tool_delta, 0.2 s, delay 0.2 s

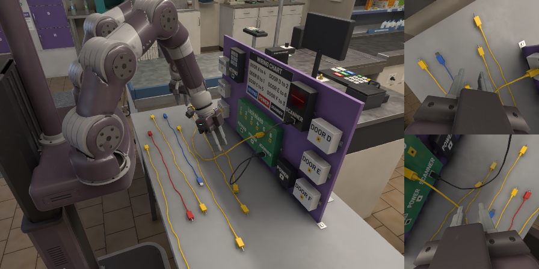R 60 538 752, 37 90 -21, -51 0 -86, 34. L -98 575 1173, 7 96 26, 95 1 -30, 34. Base. Camera 1537, 0 55 84, 100 0 0

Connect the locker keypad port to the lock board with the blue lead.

R457532516485500531500 L497448512514505467500 B500500500
